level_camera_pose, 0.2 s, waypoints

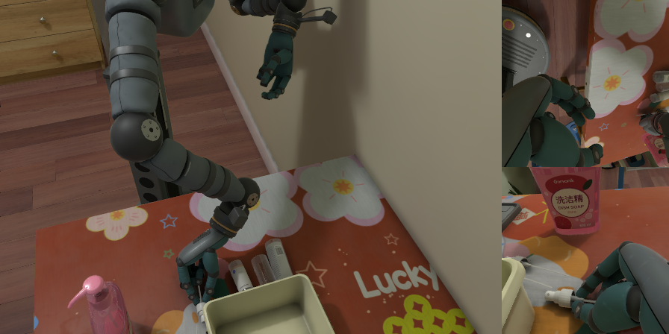R -96 795 397, 9 74 -66, -99 2 -12, 0, tips 15 37 124, 16 55 125, 6 44 70, -9 40 63, -21 39 56. L 40 604 823, -48 14 -86, -18 -98 -5, 30, tips 15 -25 124, 23 -69 125, 6 -69 125, -10 -40 66, -21 -39 60. Camera 1490, 0 73 69, 100 0 0
R476699349509574434401502488000t500500500i500500500m500500500r500500500l500500500 L510651456452514414482402495030t500500500i500500500m500500500r500500500l500500500

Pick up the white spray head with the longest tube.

R476693351510577437401501487000t500505499i501496499m500500497r500500499l500501498 L510651455452514413485401493029i500500501
